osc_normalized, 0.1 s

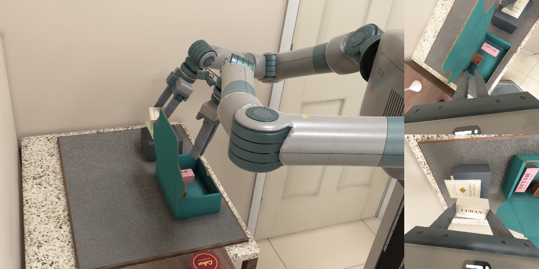R 655 -407 157, 51 2 -86, -5 100 -1, 84. L 556 -114 216, 30 -4 -95, -60 -79 -15, 17. Base. Camera 718 900 901, -14 -84 -52, -99 11 8

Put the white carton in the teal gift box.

[-0.082, 0.119, -0.015, 0.004, -0.007, 0.062, -0.28, 0.027, 0.074, 0.029, 0.004, 0.044, -0.155, 0.73, 0.000, 0.000, 0.000]
